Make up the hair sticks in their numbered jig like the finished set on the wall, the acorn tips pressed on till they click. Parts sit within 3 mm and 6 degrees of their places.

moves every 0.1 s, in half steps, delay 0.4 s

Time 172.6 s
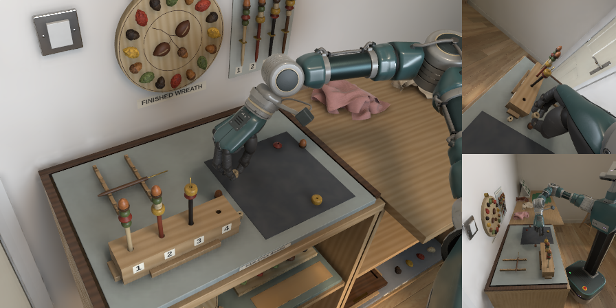C542 R506656416500600500414501449006t514534624i525557626m506555625r490542557l478541552e606604440

R445438453e442464477
R448458456e445474477
R461490465e460488485
R476516478t503511497i497491496r500501500e476502494
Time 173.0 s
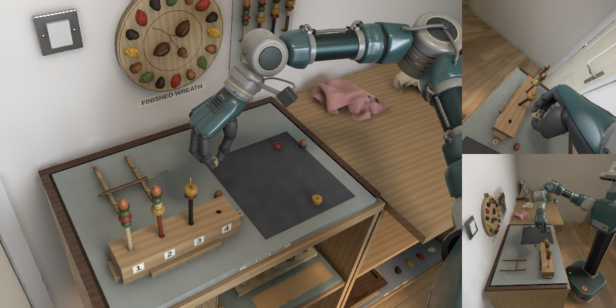C542 R494640406501600500414501449006t514534624i525557626m506555625r490542556l478542551e594594436

R491520489e489506501
R498510496
hold
hold
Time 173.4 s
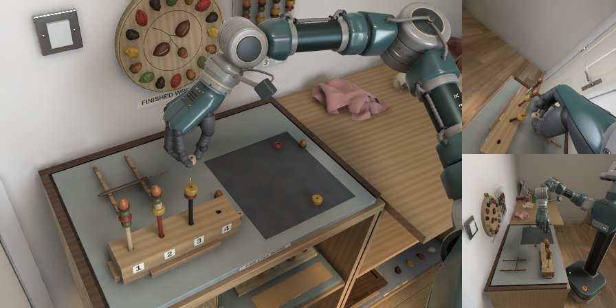C542 R486636399501600500414501449007t514534624i524557626m506555625r490543556l478542551e585590433

R505508491m501499500
R508518485
R506520487
R503516494
